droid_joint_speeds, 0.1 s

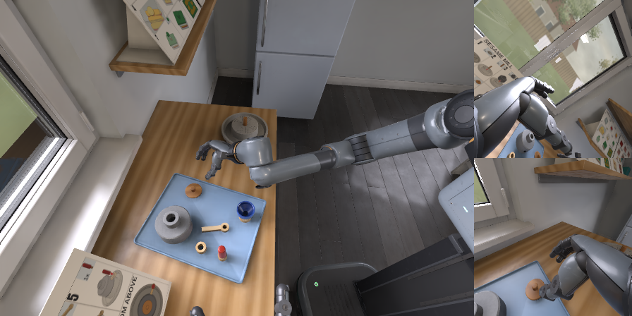R joints 13 28 -12 96 -11 -72 107, 649 -378 1017, 56 14 -82, 26 -96 1, 61, tips 16 7 124, 27 85 125, 6 85 125, -13 40 66. L joints 17 38 -15 106 -89 23 -133, 583 46 1273, 14 -99 4, -99 -14 -1, 96, tips 17 13 122, 29 -106 124, 6 -107 125, -18 -107 121. Torso joints 786. Camera 598 85 1653, -7 -60 -79, -100 10 1

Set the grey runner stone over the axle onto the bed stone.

[0.41, -0.18, -0.24, -0.33, 0.11, 0.12, -0.20, 0.36, 0.000, 0.000, 0.000, 0.000, 0.000, 0.000, 0.000, 0.000, 0.000, 0.000, 0.000, 0.000, 0.00, 0.00, 0.00, 0.00, 0.00, 0.00, 0.00, 0.00, 0.000, 0.000, 0.000, 0.000, 0.000, 0.000, 0.000, 0.000, 0.000, 0.000, 0.000, 0.000, 0.000]
